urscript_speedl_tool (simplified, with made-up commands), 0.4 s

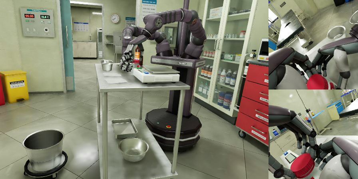R 9 161 1077, 60 42 -68, -73 -5 -68, 52, tips 15 7 140, 21 75 141, 4 75 141, -12 71 136, -27 71 121. L 10 121 1078, 0 100 0, 98 0 22, 42, tips 16 -12 140, 21 -69 141, 4 -70 141, -12 -63 136, -27 -66 121. Camera 1074, 1 28 96, 100 -4 0

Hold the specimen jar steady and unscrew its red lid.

right: speedl(in_tool([0.000, 0.000, -0.001, 0.00, 0.00, 0.00]), a=5)
right: rq_move(171)
right: set_thumb([0.000, 0.000, 0.000])
right: set_index([0.000, 0.000, 0.000])
right: set_middle([0.000, 0.000, 0.000])
right: set_ring([0.000, 0.000, 0.000])
right: set_little([0.000, 0.000, 0.000])
left: speedl(in_tool([-0.001, -0.002, 0.002, 0.00, -0.01, -1.34]), a=5)
left: rq_move(193)
left: set_thumb([0.000, 0.000, 0.000])
left: set_index([0.000, -0.002, 0.000])
left: set_middle([0.000, 0.000, 0.000])
left: set_ring([0.000, 0.000, 0.000])
left: set_little([0.000, 0.000, 0.000])
